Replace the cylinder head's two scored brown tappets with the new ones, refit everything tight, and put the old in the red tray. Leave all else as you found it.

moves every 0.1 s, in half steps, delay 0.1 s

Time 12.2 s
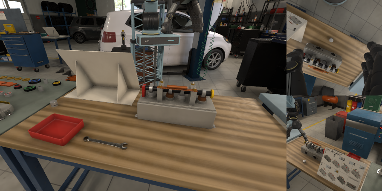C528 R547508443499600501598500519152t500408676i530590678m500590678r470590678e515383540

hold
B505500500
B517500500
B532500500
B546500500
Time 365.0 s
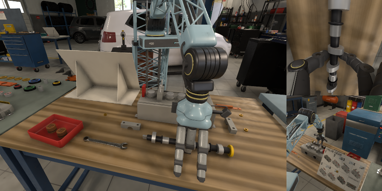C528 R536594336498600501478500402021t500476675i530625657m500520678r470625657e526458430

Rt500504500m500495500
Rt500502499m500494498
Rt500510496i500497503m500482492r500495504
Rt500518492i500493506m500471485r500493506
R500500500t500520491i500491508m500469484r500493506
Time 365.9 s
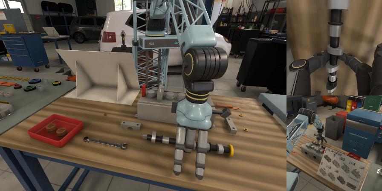C528 R536594336498600501478501402014t500479675i530608670m500516677r470613667e526458430

R499456498r500492505
R500456500
R500468500r500494503
hold
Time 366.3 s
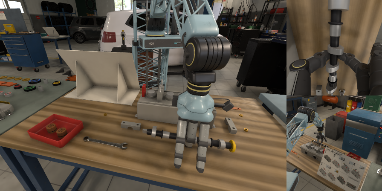C528 R536587336498600501478501402014t500479675i530603674m500516677r470604672e526454431

Rr500495502
Rr500495502
R500490500
Rr500496502
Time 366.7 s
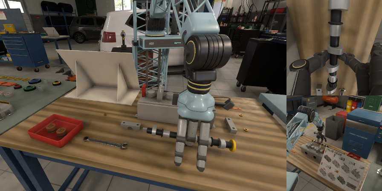C528 R536587336498600501478501402014t500479675i530602674m500516677r470597675e526453432

R500490500
hold
hold
R500472503
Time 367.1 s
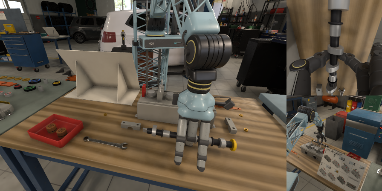C528 R536586336498600501478501402014t500479675i530602674m500516677r470594677e526453432

R501452504
R501434510
R500432516
R498432523497500500500
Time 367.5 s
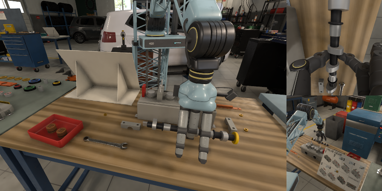C528 R536580337498600501478500402014t500479675i530602674m500516677r470594677e526448434

R499430527
R500430537498500501500
R501432541498500501500
R499436548496500501500
